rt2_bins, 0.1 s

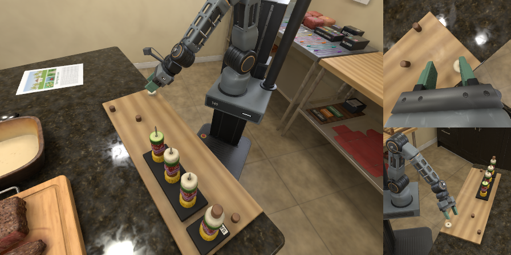R 380 -284 92, 33 -63 -70, -89 -46 0, 48. Base. Camera 908 151 552, -62 -27 -74, -45 89 5

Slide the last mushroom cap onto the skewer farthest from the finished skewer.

0 124 123 126 128 128 127 123 128 128 128
